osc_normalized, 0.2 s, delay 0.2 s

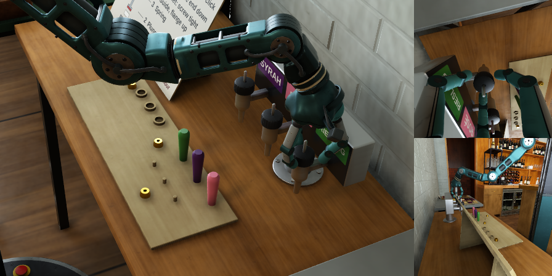R 637 139 179, 0 1 -100, -100 -4 0, 50, tips 0 -33 153, 29 17 152, -29 17 152. Base. Camera 709 -799 1010, -20 72 -66, 95 30 4

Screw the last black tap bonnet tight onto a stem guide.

[0.000, 0.000, 0.000, -0.006, 0.000, 0.004, 0.33, 0.000, 0.000, 0.000, -0.007, -0.002, 0.000, 0.000, 0.000, 0.000, 0.001, 0.000, 0.001]
